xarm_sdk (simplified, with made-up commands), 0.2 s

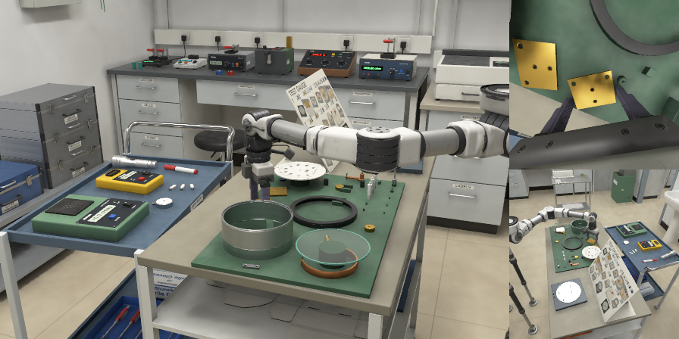R 835 98 27, 0 -1 -100, -64 77 0, 80. Base. Camera 341 1399 632, 34 -87 -35, -93 -36 -2
arm.set_servo_cartesian([835.4, 98.0, 26.9, -179.8, -0.5, -140.0])
arm.set_gripper_position(618)
base.move(0.0, 0.0, 0.0)

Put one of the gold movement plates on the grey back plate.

arm.set_servo_cartesian([835.4, 97.8, 27.5, -179.7, -0.5, -140.0])
arm.set_gripper_position(478)
